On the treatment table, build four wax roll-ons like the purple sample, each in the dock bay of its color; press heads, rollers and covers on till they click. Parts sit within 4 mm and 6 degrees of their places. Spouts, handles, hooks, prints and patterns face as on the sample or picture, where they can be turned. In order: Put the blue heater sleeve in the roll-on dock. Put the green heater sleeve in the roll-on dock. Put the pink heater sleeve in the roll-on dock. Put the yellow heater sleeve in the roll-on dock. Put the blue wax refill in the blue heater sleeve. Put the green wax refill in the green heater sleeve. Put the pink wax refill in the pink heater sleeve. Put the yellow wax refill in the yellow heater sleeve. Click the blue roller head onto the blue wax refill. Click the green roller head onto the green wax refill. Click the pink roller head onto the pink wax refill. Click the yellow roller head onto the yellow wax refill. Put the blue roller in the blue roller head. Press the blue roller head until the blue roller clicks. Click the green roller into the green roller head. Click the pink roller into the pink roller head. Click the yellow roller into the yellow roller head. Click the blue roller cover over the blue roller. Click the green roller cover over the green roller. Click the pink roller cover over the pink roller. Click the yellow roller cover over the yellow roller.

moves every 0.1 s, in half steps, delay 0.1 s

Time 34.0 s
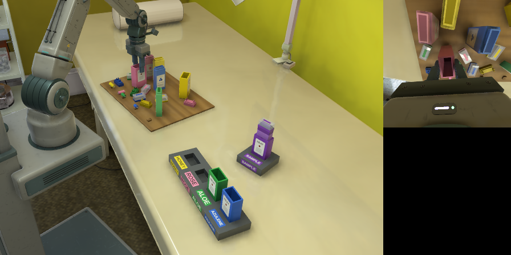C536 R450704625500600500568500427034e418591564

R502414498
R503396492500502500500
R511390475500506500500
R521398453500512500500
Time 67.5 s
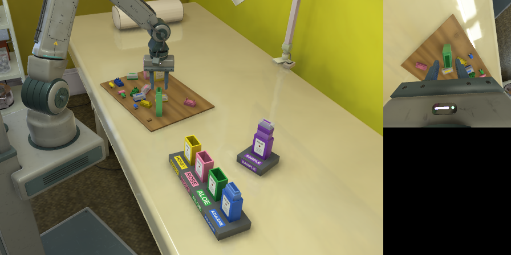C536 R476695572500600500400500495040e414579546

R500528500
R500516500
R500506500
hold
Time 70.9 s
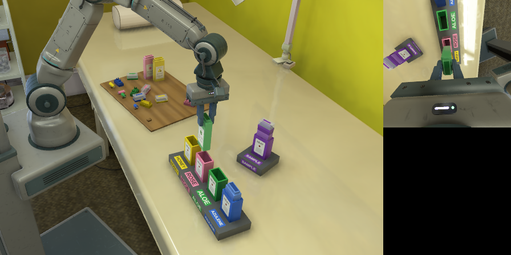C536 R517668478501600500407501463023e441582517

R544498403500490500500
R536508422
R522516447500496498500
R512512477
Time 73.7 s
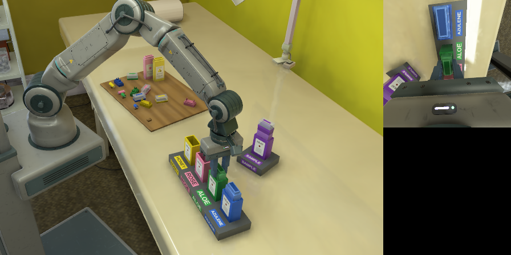C536 R527697458501600501409501459023e464599506

hold
R500500500500500500517
hold
hold
hold
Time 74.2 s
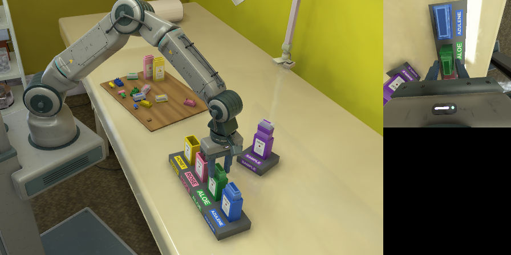C536 R527697458501600501409501459040e464599506

R500486500
R500460500
R492442519
R479440551
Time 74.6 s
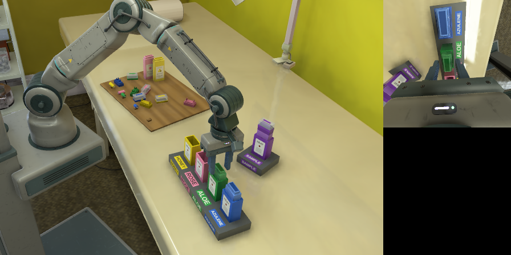C536 R527692458501600501409501458040e462598506

R469454582500498500500
R463476603
R460496609
R460502611500498502500
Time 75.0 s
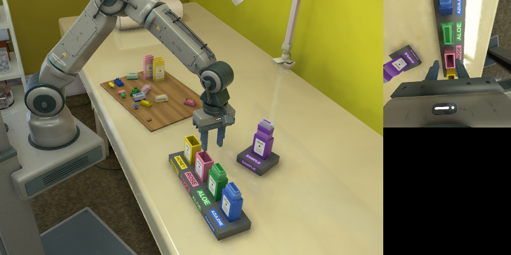C536 R520684475502600501409502458040e452589514

R460502611
R460500613
R460500613500498500500
R458502611
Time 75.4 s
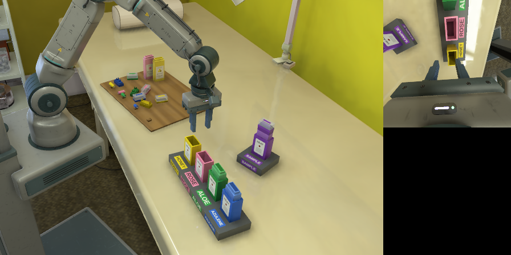C536 R512684498501600500410501457040e441583524

R458502611500498500500
R460502611
R460502613500498502500
R460502611
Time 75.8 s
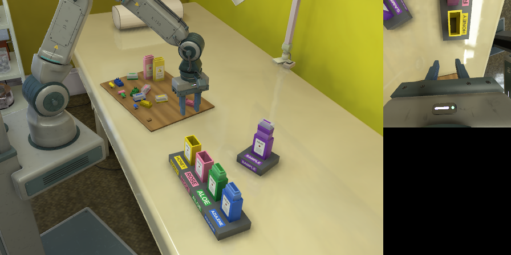C536 R504685522501600500410501455040e430579530

R460502613502498500500
R460502611502498500500
R458502611500498502523
R460502611500498502500
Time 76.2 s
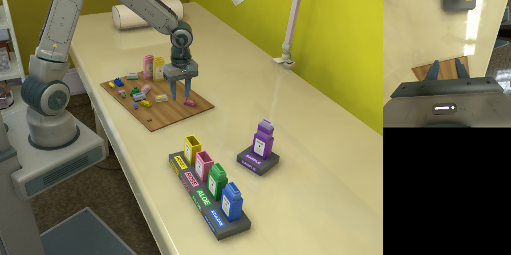C536 R495685545501600500411501454040e423577535

R460504613500498500500
R460504611500498500500e476508541
R460504611e477512545
R460502613502498500500
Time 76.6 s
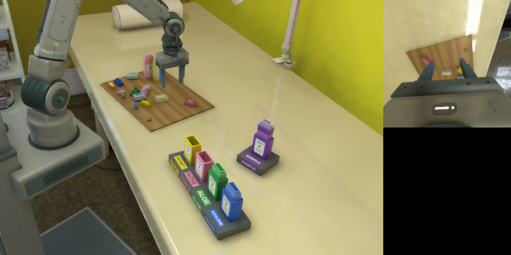C536 R487686568500600500412500453063e418579542

R458504611502498500500
R458504611500496500500
R460506611
R460504613
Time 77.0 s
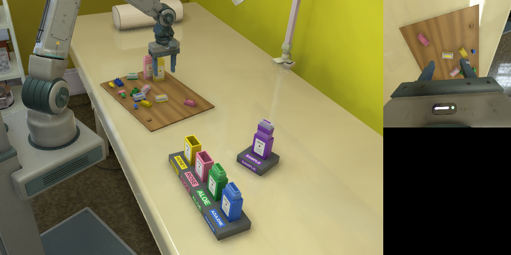C536 R479687591501600499413500451063e414582551

R460504611502498502500
R460504611
R460506611
R458506611500498500500
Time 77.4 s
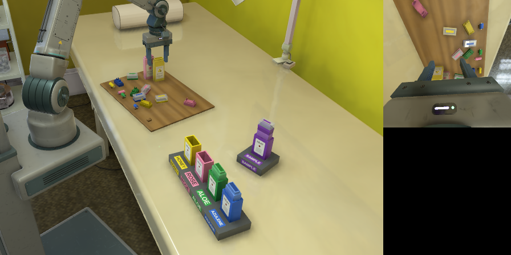C536 R471688614500600500413500451063e411588562

R458506611
R460506611500498500500
R466512596502498500500
R474520571
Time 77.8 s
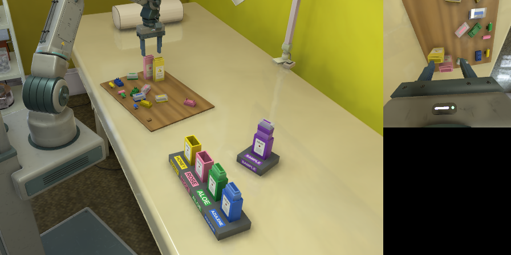C536 R462689637500600499414500450063e409597573

R484520540
R494510517
hold
hold
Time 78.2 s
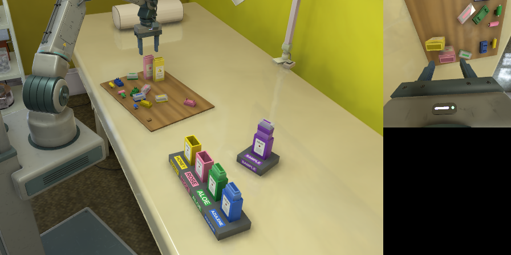C536 R459692645500600500414500449063e409603579

hold
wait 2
R502500498
hold
hold
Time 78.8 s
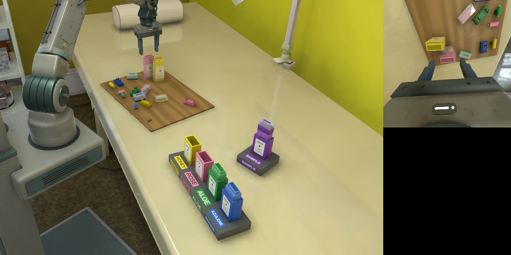C536 R460692645500600500414500449063e409603579

hold
R500518500
R500534498
R500544498
R500540500
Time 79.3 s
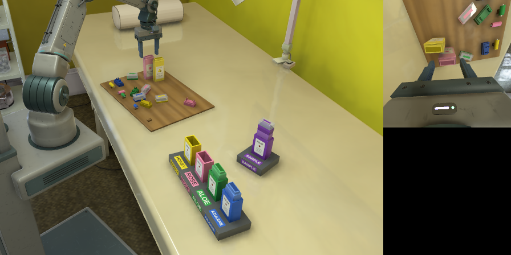C536 R460697644500600500414500449063e409604580

R500528500
R500516500
hold
hold
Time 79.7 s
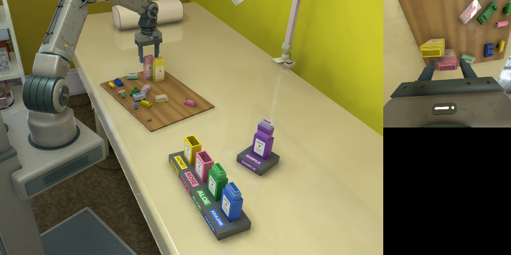C536 R460702644500600500414500449063e410606581

R500500500500500500481
hold
hold
hold
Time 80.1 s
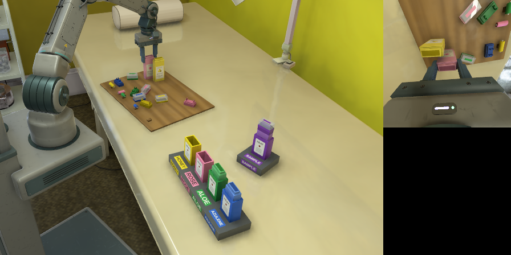C536 R460702644500600500414500449047e410606581

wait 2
R500476500
R500450500
R500416500
R500396498
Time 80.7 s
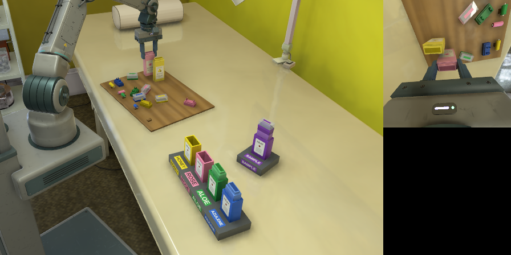C536 R460695644500600500414500449047e409605580

R500386498
R502384496
R506390481500496500500
R514402460498492500500
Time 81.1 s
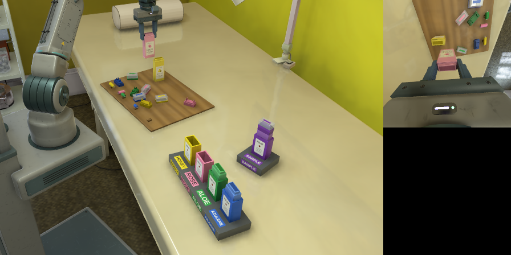C536 R460672644500600500414500449047e408598575

R524432429500486500500
R534462408500482500500
R539484391500478500500
R540494389500474500500
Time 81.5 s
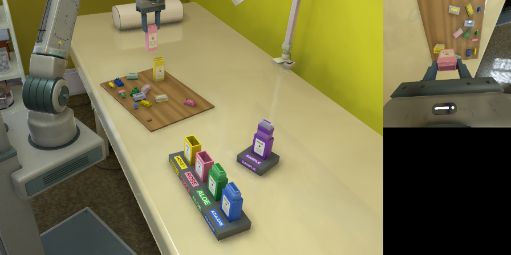C536 R465660629500600500420500440047e409589564

R539500391498470500500
R539502391498470500500
R539502391500470500500
R538500389500472500500
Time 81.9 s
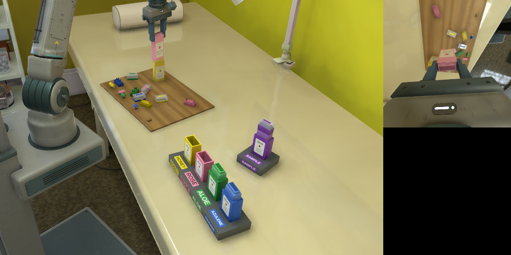C536 R473660606500600500434500425047e410580550

R538500389500472500500
R539502391498472500500
R539502391498470500500
R539502391498470500500
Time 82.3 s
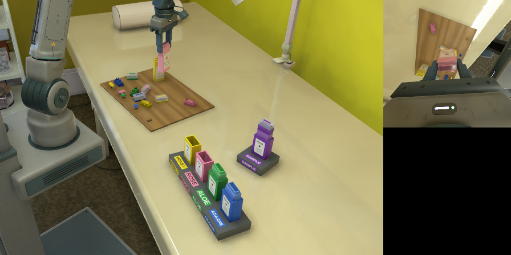C536 R481660583500600500451500413047e411575537

R539502391500470500500
R540504391500472500500
R538506389500472500500
R538504389500470500500
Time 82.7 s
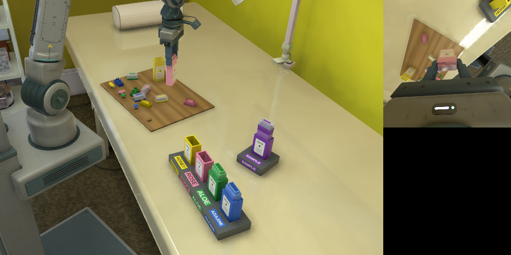C536 R489661560500600500470500404047e412573528

R539504391500470500500
R539506391498470500500
R539508391498470500500e519502492
R539506391500470500500e524504495
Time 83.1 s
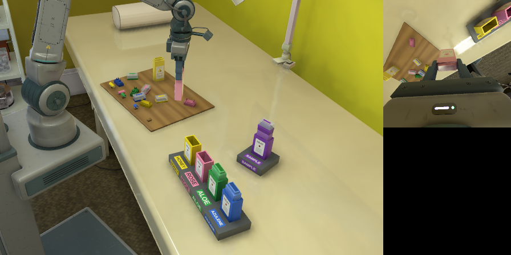C536 R496662538499600500492500400047e415572523

R539506391500472500500
R539508391500472498500
R539508391498470498500
R539506391498470500500
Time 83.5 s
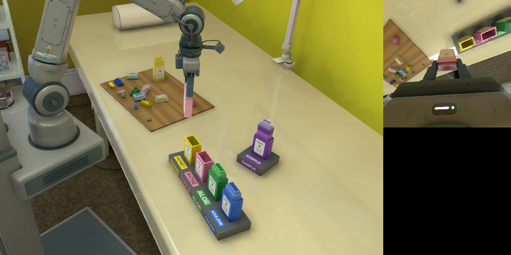C536 R504664515500600501512501401047e421574522

R539508391500470500500
R539508391500472500500
R537508391500474500500
R535512398498478500500
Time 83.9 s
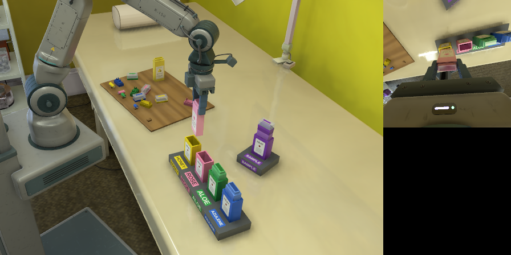C536 R512666492499600501532501405047e432577518

R529520418500484498500
R518522446500490498500
R509514473
R503506492498498500500
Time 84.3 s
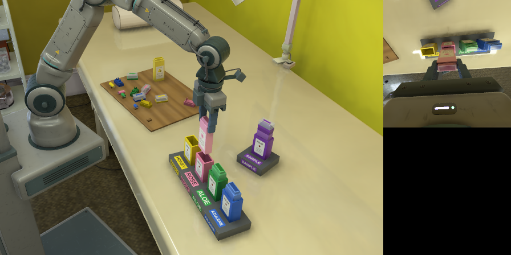C536 R517670477499600501542501409047e442582513

hold
hold
hold
hold
hold
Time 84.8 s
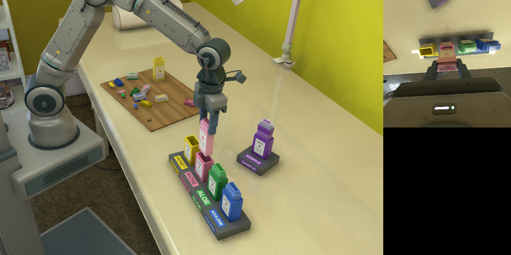C536 R517670477499600500542500409047e443582513

R498498502
hold
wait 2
R500512498
R500524500
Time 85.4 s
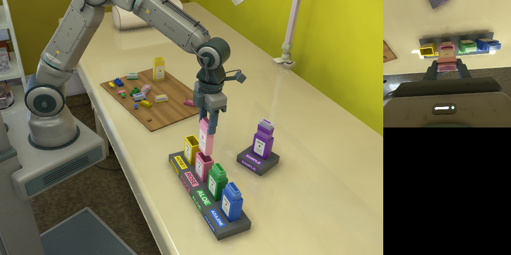C536 R517670477499600500542500409047e442582513

R502528500
R502524500
R500522500
R498526500
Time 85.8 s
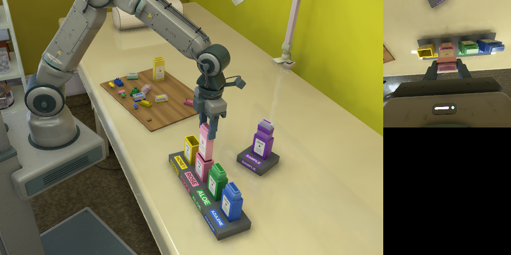C536 R518675477499600500542500409047e444583513

R500544500
R500562500
R502574500
R500574500
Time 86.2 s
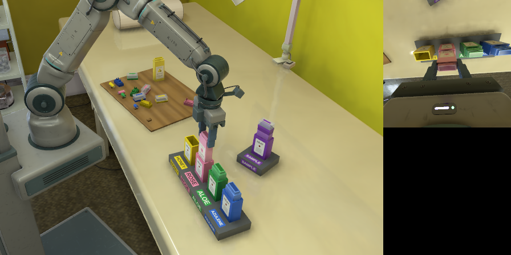C536 R517682477499600500542500409047e448585513

R500556500
R500536500
R500514500
R500504500
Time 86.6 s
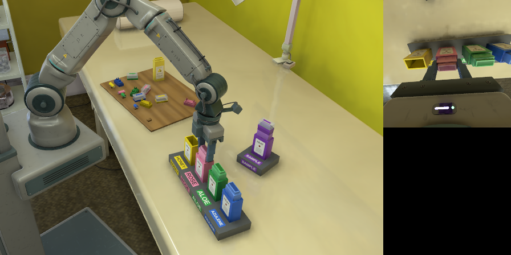C536 R517696477499600500542500409047e453589512

hold
hold
R500500500500500500517
hold
hold
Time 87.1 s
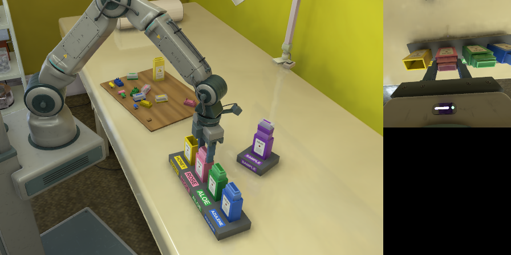C536 R517697477499600500542501409047e453590512

hold
R500488500
R500466500e485490508
R497438506e471480511
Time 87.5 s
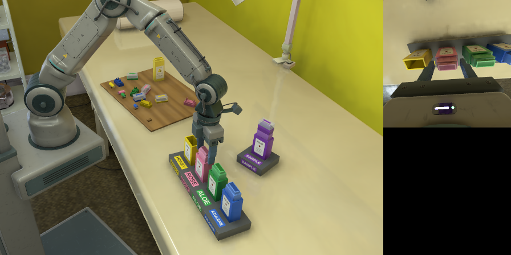C536 R518695477499600500542501409064e453589512

R494416519
R487424544
R478454575
R471482600
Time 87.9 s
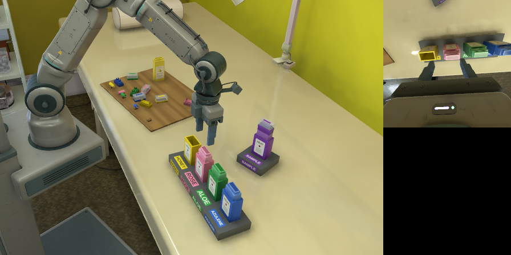C536 R516680483500600500542500409064e445584515

R469496608500498500500
R467502608
R467504608
R469502608
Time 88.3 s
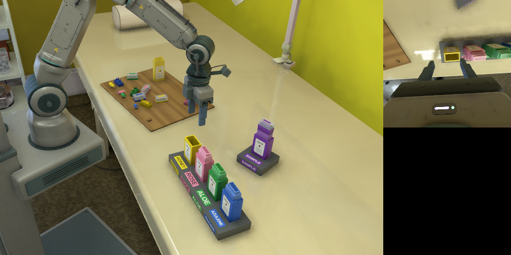C536 R510679502500600500543500410064e435579521

R469502608
R469502608500498500500
R469504608
R467504608502498500500
